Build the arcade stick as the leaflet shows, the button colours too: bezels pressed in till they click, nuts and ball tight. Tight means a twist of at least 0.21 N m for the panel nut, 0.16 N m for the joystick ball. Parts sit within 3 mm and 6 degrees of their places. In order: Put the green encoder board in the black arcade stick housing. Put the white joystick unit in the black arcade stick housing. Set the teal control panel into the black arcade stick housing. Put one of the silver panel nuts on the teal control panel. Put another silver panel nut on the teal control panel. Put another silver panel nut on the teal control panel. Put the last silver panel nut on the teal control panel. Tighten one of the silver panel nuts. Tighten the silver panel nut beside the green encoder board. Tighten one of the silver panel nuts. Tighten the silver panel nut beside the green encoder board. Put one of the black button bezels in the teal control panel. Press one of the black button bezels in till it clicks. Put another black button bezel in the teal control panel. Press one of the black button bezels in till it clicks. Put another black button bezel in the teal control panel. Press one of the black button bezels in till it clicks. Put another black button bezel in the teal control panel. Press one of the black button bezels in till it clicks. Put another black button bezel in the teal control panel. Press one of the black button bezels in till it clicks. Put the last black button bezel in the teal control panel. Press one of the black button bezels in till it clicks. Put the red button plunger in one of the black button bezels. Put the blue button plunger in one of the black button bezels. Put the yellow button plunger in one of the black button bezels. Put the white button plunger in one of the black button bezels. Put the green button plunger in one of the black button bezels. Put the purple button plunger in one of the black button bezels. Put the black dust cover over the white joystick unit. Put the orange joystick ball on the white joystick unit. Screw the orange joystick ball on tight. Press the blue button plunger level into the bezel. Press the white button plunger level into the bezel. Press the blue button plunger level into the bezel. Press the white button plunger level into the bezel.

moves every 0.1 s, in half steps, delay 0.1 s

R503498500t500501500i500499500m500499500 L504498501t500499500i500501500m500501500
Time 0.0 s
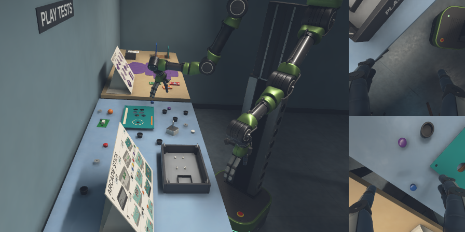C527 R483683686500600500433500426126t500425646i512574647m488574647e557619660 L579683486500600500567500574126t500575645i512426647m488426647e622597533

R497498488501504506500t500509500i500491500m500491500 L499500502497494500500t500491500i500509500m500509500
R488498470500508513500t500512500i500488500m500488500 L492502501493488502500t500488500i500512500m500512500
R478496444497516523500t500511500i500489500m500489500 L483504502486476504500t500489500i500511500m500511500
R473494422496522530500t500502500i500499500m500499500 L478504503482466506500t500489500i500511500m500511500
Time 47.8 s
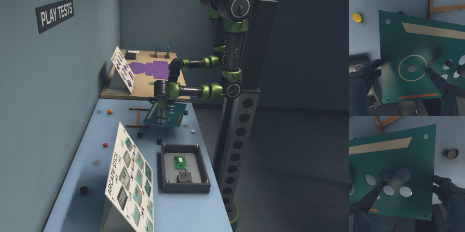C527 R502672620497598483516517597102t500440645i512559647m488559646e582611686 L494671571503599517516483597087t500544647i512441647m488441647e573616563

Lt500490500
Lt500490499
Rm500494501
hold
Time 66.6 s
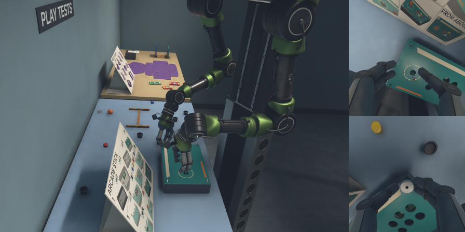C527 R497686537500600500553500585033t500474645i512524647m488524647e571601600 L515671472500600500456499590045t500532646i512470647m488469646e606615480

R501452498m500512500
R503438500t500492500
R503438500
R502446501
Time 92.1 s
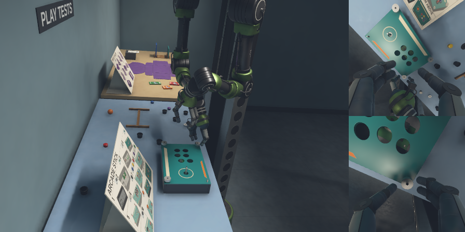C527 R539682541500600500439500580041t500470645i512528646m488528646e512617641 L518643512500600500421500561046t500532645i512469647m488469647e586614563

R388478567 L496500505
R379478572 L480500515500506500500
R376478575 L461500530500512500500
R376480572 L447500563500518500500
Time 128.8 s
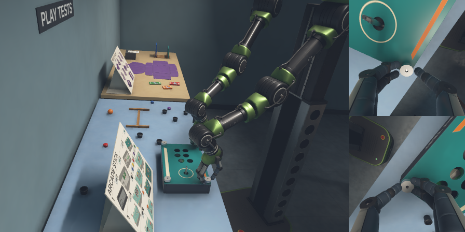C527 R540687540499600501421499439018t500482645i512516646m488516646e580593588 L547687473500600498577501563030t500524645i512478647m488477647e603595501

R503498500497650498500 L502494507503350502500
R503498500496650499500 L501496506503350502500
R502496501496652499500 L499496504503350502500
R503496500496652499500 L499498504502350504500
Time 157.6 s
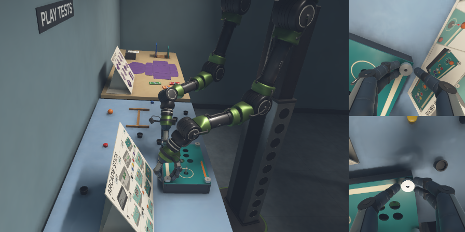C527 R498686536500600500496500600029t500476646i512522646m488523647e559613613 L503686469500600500407500463029t500524645i512478646m488477647e594614516

R500498503500498500500 L502500501500502500500t500495500i500505500m500505500
R502498501500494500500 L502500501500506500500
R502498501500488500500 L502498501500510500500t500495500m500505500
R502500501500482500500 L502498501500518500500t500495500i500505500m500505500
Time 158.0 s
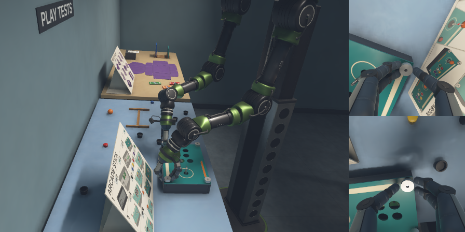C527 R498686536500600500494500600030t500476645i512523646m488523647e558613612 L503686469500600500406500466022t500520646i512481647m488481647e594614516

R502500501500466500500 L500498503500534500500t500499500i500501500m500501500
R503500502500446500500 L500498503500556500500t500495498i500504499m500504499
R503498502500416500500 L502498504500582500500t500491496i500507497m500506497
R500498503500388500500 L500498503500608500500t500488495i500508497m500508497
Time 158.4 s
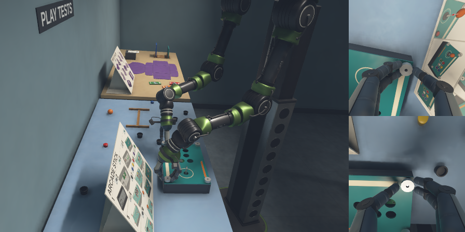C527 R498687536500600500468500595030t500476645i512523646m488523647e555612610 L503686469501600500400501492020t500519645i512482647m488482647e593614514

R500498503500366500500 L502498501502628501500t500489496
R502498501500354497500 L502498501500642503500t500488496i500508498
R503496502500348497500 L502496501500648503500
R504496501501346498500 L502496501502650501500
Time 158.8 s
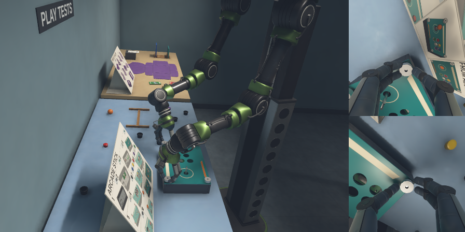C527 R498687536499600500411499545030t500476645i512523646m488523647e544605600 L503687469500600499421501561019t500518645i512483646m488483646e586611508

R505496504501344498500 L502496501502650501500
R505496504501344498500 L502496501501650498500
R502496504503344500500 L502496501501650498500
R502496504503344500500 L502496501501650498500
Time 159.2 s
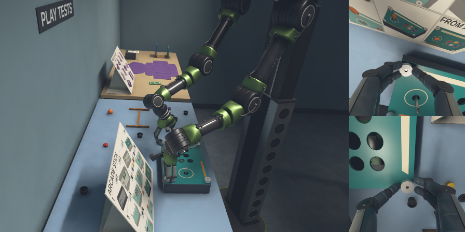C527 R498687536499600498408499460030t500476645i512523646m488523647e537596588 L504687469499600499493501600019t500518645i512483646m488482646e573604499

R502496504503344500500 L502496501501650498500
R502496504503344500500 L502496501500650497500
R501498506502344501500 L502496501498650499500
R499498504502344504500 L502496501498650499500
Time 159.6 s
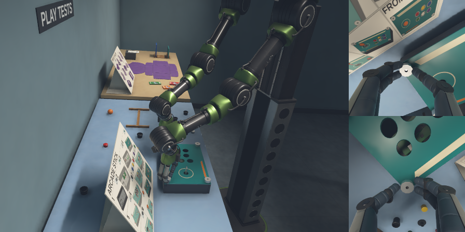C527 R498686536501600499461499408030t500476645i512523646m488523647e539594583 L504687469499600500562500579019t500519645i512483646m488483646e563597496

R499498504502344504500 L502496501498650499500
R499498504502344504500 L502496501497650498500
R499498504500344503500 L500496500496650499500
R499498504500342503500 L499496502496652499500
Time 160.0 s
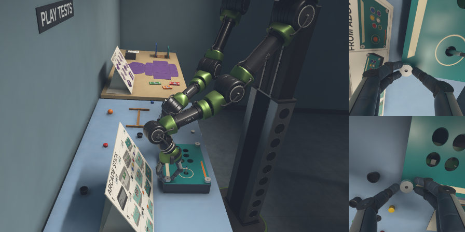C527 R498687536502600500555499417030t500476645i512523646m488523647e552604592 L504687469499600502600501497019t500519645i512483647m488483646e560596502

R499498502499342504500 L499496502496652499500
R499498502498342503500 L499496502496652499500
R500498500498346503500 L499498502494648501500
R499498502496352502500 L499498502496642502500
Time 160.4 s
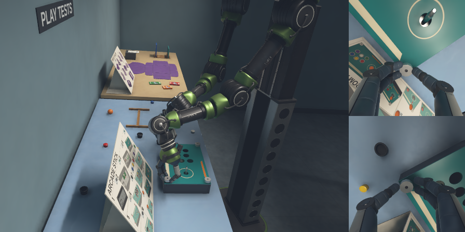C527 R498687536502600501599498489030t500476645i512523646m488523647e561612605 L504687469500600502564501423019t500519645i512483647m488483646e570605510

R500496500495362503500 L500496503496638502500
R498496499495378503500 L500496503496640502500
R498496499495400503500 L499496504496644502500
R497496500495434503500 L499498504498644503500
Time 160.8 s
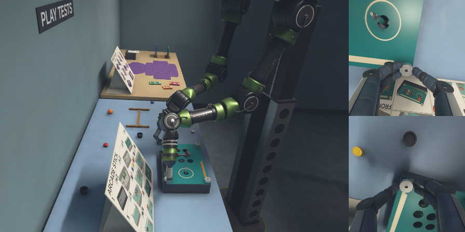C527 R498687536501600502585498552030t500476645i512523646m488523647e564614612 L504687469501600502502502400019t500519645i512484647m488483646e580610514

L500498503498640503500
L500496503496624505500
L500496503496604505500
L499496502498570506500
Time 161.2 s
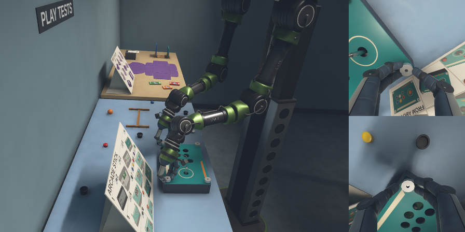C527 R497686536500600500573500569030t500476645i512523646m488523647e564614614 L503687469501600500428501431019t500519645i512484647m488483646e593614517

L499496502499538504500
hold
hold
hold
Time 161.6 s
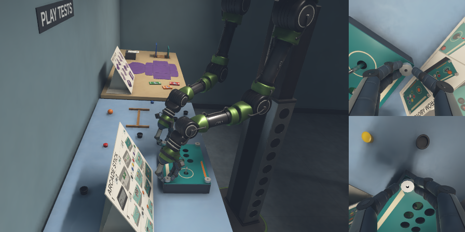C527 R497686536500600500573500569030t500476645i512523646m488523647e564614615 L503687469500600500417500444019t500518645i512483647m488482646e594614517

hold
R502500501500504500500t500504500i500496500m500495500 L502496501500498500500t500494498i500505498m500504499
R503500502500508500500 L502496501500494500500t500499500i500501500m500501500
R503498502500514500500i500495500m500494500 L502496501500486500500t500502500i500499500m500499500
R503498502500524500500t500504500i500495500m500494499 L502498501500476500500t500503500i500497500m500498500
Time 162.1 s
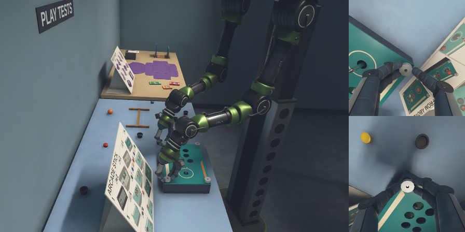C527 R497686536500600500575500566023t500479645i512520646m488519647e564614614 L503687469500600500419500441021t500520646i512482647m488481647e594614517

R500498503500544500500t500504500i500496500 L502498501500454500500t500504500i500496500m500497500
R500500503500568500500t500499500i500495500m500500499 L503498502500432500500m500497500
R500500503500596500500t500502500i500499500m500499500 L503498502500404500500t500502500i500497500
R500498503502620501500t500506498i500497499m500495499 L502498501498382499500t500501500
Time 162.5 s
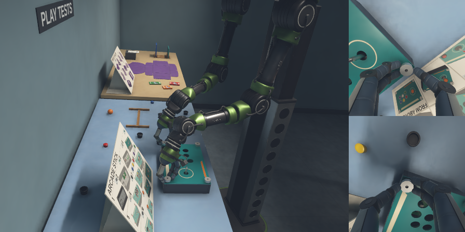C527 R498687537501600500592499539021t500479646i512516647m488517646e564614612 L504687469500600501442501418028t500523646i512478647m488478647e592614517

R499498502502636501500t500512496i500496498m500492498 L500498500498364499500
R499498502502646501500i500494497m500492497 L500498500498354499500
R500498503502648501500t500512496i500494498m500492497 L501498498498350499500
R502498501502650501500m500491497 L502496501498350499500
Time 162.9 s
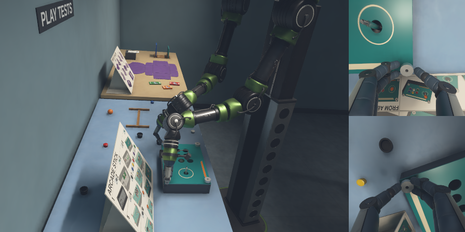C527 R498687537501600499593499463018t500481645i512516646m488516646e559610601 L503687469499600501516501401029t500524646i512477647m488478647e580610514

R503496502502650501500 L503496502498350499500
R503496502502650501500i500493498 L505496504500350497500
R503496502503650500500 L505496504501350498500
R503496502501650498500 L505496504502350497500
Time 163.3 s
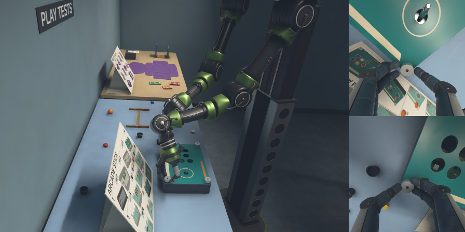C527 R498687537499600499534499406018t500481645i512516646m488516646e550602589 L503687469499600499585501447029t500524646i512477647m488477647e566602508

R503496502501650498500 L505496504504350498500
R503496502501648498500 L505496504504350498500
R503496502500650497500 L503496505503350500500
R503496502500650497500 L503496505503350500500
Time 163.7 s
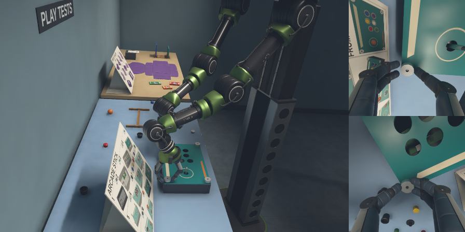C527 R498687537499600500463500407018t500481645i512516646m488516646e542596583 L504687469499600499599501517029t500524646i512477647m488477647e559596501

R503498502498650499500 L502496507503350500500
R503496502498650499500 L502494507504350501500
R503498502497650498500 L502494507503350502500
R503496502497652498500 L502496507503350502500
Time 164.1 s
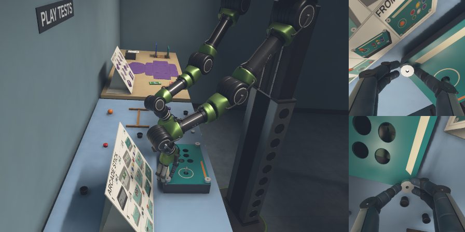C527 R498687536498600501403499476018t500481645i512516646m488516646e538597589 L503687469501600499544501590029t500524646i512477647m488477647e564597496

R503498502496652499500 L501496506503350502500
R504498501496652499500 L499496504503350502500
R502498501496650499500 L499496504502350504500
R502496501496650499500 L500498503500350503500
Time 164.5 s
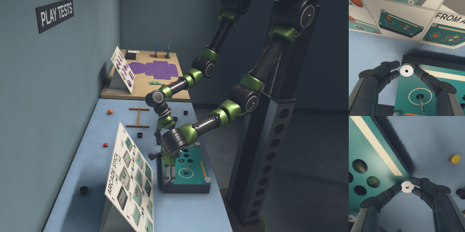C527 R498687536499600502417498556017t500482645i512516646m488516646e545606602 L503687469502600499463501593029t500524646i512477647m488477647e577606501

R502496501497650500500 L500498503499350504500
R502498501496652502500 L500498503499350504500
R502498501496648502500 L500496503499354504500
R502496501495642503500 L499496502499358504500
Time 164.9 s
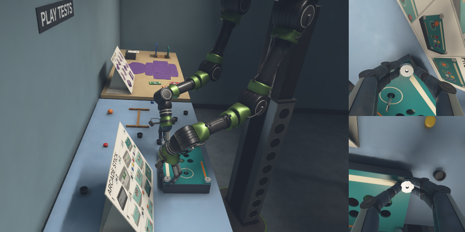C527 R498687536501600502486498599017t500481645i512516646m488516646e557612611 L504687469502600500406502535029t500524646i512477647m488477647e589612510

R502496501495628503500 L499496502498372503500
R502496501495610503500 L496496502496390505500
R501496498495578503500 L496496502496422505500
R501496498498544503500
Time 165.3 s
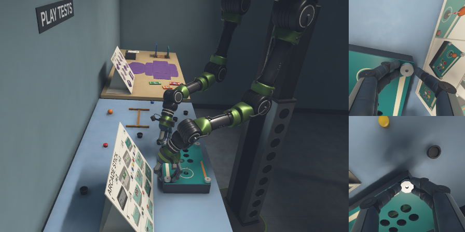C527 R497687536501600501545499590017t500481645i512515646m488515646e562614614 L503687469501600501403502476029t500524646i512477647m488477647e593614515

L499496502
R501496498499506502500
hold
hold
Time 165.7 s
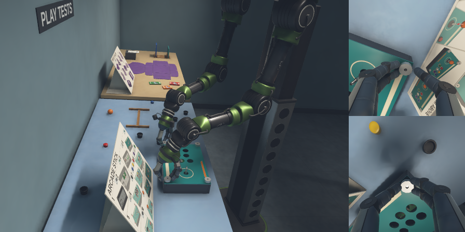C527 R497687536500600500556499583017t500481645i512516646m488516646e563614615 L503686469500600500407500464029t500524646i512477647m488477647e594614516

hold
hold
L504500501
hold
hold
L504498501
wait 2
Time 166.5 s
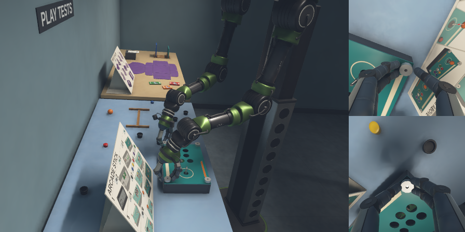C527 R497687536500600500556499583017t500481645i512516646m488516646e563614615 L503687469500600500407500464029t500524646i512477647m488477647e595614516

hold
R503496500499496502500t500507498i500496499m500494498 L502498501500502500500t500495500i500506500m500506500
R503496500499492502500t500502500i500499500m500499500 L502498501500506500500
R503496500499484502500t500499500i500501500m500501500 L502498501500514500500t500495500i500506500m500506500
R503498500500476500500t500498500i500502500m500502500 L502498501500524500500t500499500i500506500m500506500
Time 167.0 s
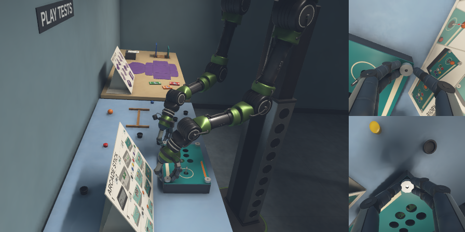C527 R497687536500600500555500584018t500481645i512516647m488516647e563614615 L503687469500600500406500465023t500521646i512480647m488481647e595614516

R503498500500456500500t500496500i500503500m500503500 L502498501500544500500i500502499m500502499
R502498501500432500500t500496500i500504500m500504500 L502498501500568500500t500495498i500505498m500504498
R502498501498404499500 L500500503500596500500t500490496i500507497m500505497
R500498500498380499500t500499500i500503500m500504500 L500498503500620500500t500489496m500506498
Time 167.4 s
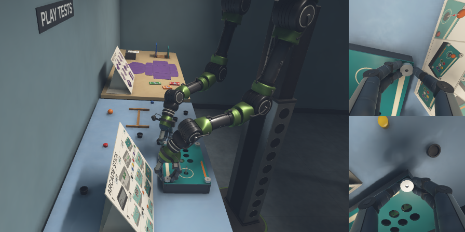C527 R498687536500600501530499595026t500477646i512520647m488520647e561614614 L504687469501600500400501491019t500520646i512483647m488484646e593614514

R500498500498364499500 L500498503502636501500t500488496i500507498m500506498
R503498500497356500500i500502500 L502498504502646501500m500507498
R503496500498352499500 L503498502502650501500
R503496502498350499500 L503496502502650501500
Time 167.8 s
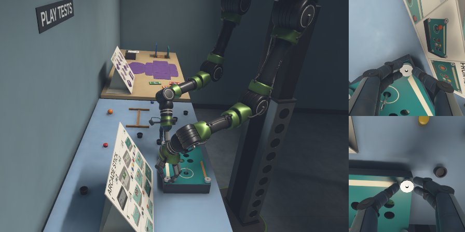C527 R498687536499600501457499590030t500476646i512522647m488523647e552610608 L503687469501600499421501561017t500518645i512483647m488484646e585610506

R502496501500350497500 L503496502503650500500
R502498504500350497500 L503498502503650500500
R502498504501350498500 L503498502501650498500
R503496505501350498500 L503496502501650498500
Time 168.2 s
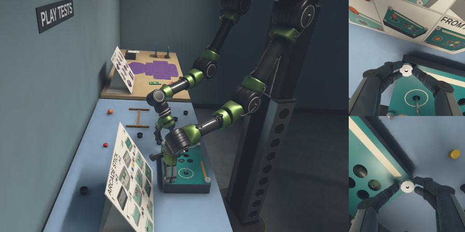C527 R498687536499600499404499528030t500476646i512523647m488523647e541602596 L504687469499600499493501600017t500518645i512484647m488484646e571602498

R503496505503350500500 L503496502500650497500
R502496504503350500500 L504496501500650497500
R501496506504350501500 L504496501500650497500
R501496506504350501500 L504496501498650499500
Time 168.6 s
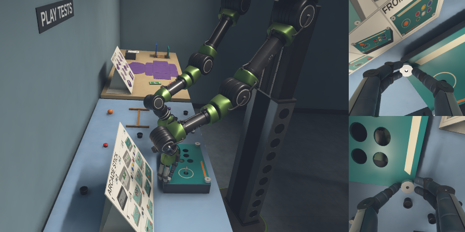C527 R498687536500600498415499447030t500476646i512523647m488523647e537594585 L504687469499600500570501572017t500518645i512484647m488484646e560595496

R501498506503350502500 L504496501497650498500
R501496506502350501500 L503496502496650499500
R501498506502350501500 L502496501496650499500
R501498506500350503500 L502498501496650499500
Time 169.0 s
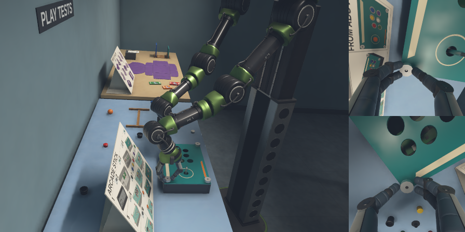C527 R498687536501600499482499402030t500476646i512523647m488523647e544597584 L504687469499600501600501497017t500518645i512484647m488484646e561598503

R499498504502350504500 L502498501496652499500
R500498503502350504500 L502498501496652499500
R498498503499350504500 L502496501496652499500
R499498502499350504500 L502496501496650499500
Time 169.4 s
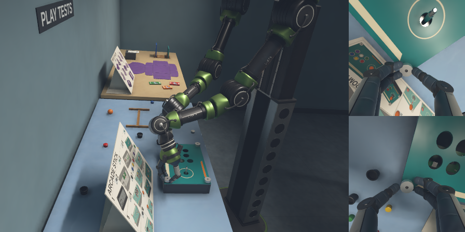C527 R498687537502600500553499415030t500476646i512523647m488523647e552604591 L504687469499600502572502430017t500518645i512484647m488484646e569604510

R499498502498350503500 L502496501496650502500
R499496502498350503500 L502498501496650502500
R502496501498354503500 L500498503498646503500
R499496502496358505500 L500496503498642503500
